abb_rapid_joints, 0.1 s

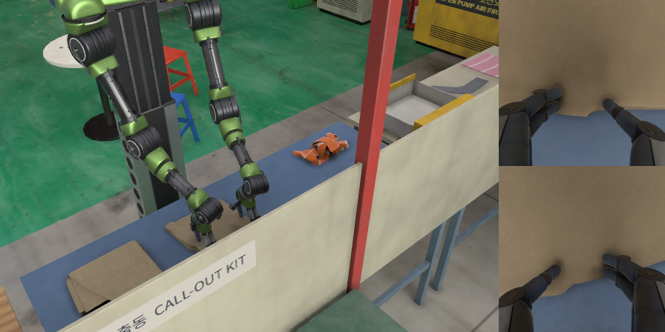R joints -15 21 45 9 -105 14, 462 -99 24, 0 -1 -100, 100 1 0, 60, tips 0 -40 145, 12 37 146, -12 38 147. L joints -14 19 48 10 -106 14, 460 110 29, 0 0 -100, -100 -1 0, 60, tips 0 39 145, 12 -38 146, -12 -38 146. Torso joints 818. Base. Camera 1637 -699 1367, -65 46 -60, 60 80 -4
T_ROB_R: MoveAbsJ [-15.4,21.0,44.9,9.5,-104.5,14.2], vmax, fine, tool0;
T_ROB_R: g_MoveTo 60.0;
T_ROB_R: Set_thumb [0.0,-39.5,145.4];
T_ROB_R: Set_index [11.5,37.5,146.4];
T_ROB_R: Set_middle [-11.5,37.6,146.5];
T_ROB_L: MoveAbsJ [-13.7,19.2,48.4,9.7,-106.3,13.8], vmax, fine, tool0;
T_ROB_L: g_MoveTo 59.7;
T_ROB_L: Set_thumb [0.0,38.9,145.5];
T_ROB_L: Set_index [11.5,-37.7,146.3];
T_ROB_L: Set_middle [-11.5,-38.0,146.5];
Set_torso [817.9];
Set_base [0.0,0.0,0.0];

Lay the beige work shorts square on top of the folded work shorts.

T_ROB_R: MoveAbsJ [-15.3,21.6,43.2,9.4,-103.4,13.9], vmax, fine, tool0;
T_ROB_R: g_MoveTo 60.4;
T_ROB_R: Set_thumb [0.0,-39.7,145.4];
T_ROB_R: Set_index [11.5,37.8,146.4];
T_ROB_L: MoveAbsJ [-13.7,19.7,47.3,9.7,-105.8,13.7], vmax, fine, tool0;
T_ROB_L: g_MoveTo 59.9;
T_ROB_L: Set_thumb [0.0,38.7,145.5];
T_ROB_L: Set_index [11.5,-38.1,146.3];
T_ROB_L: Set_middle [-11.5,-38.4,146.5];
Set_base [0.1,0.1,0.0];
